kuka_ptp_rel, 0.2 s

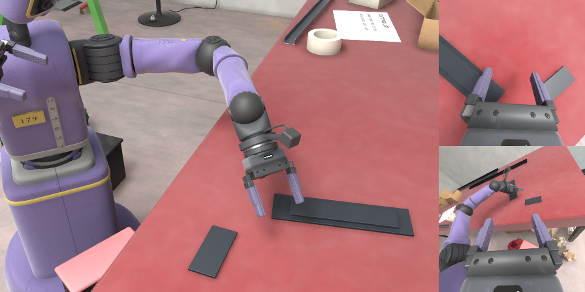R joints 99 30 -23 135 79 -83 -124, 359 4 912, 48 82 -29, 77 -56 -31, 68. L joints 119 69 -100 84 -104 45 23, 568 354 691, 72 3 -69, 3 -100 -1, 68. Torso joints 34. Camera 1072 20 1240, -75 32 -58, 40 92 0

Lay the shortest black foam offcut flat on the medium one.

L: PTP_REL {A1 -1.47, A2 0.23, A3 1.64, A4 0.04, A5 8.41, A6 -1.85, A7 -12.04}
